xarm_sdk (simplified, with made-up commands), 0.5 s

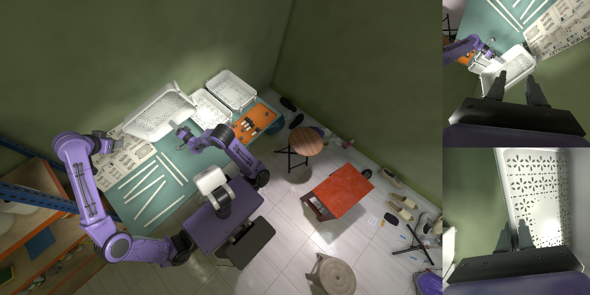R 642 -124 269, 98 9 19, -21 50 84, 15. L 505 160 580, 37 -37 -85, 80 60 9, 42. Base. Camera -50 74 1259, 34 -28 -90, -67 -74 -2
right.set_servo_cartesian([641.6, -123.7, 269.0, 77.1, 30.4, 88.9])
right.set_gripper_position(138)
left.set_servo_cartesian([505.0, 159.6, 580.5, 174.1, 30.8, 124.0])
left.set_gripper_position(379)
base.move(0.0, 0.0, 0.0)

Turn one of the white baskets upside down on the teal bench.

right.set_servo_cartesian([599.5, -130.3, 269.3, 63.6, 50.3, 92.6])
right.set_gripper_position(0)
left.set_servo_cartesian([468.5, 98.3, 562.6, 178.3, 40.9, 106.5])
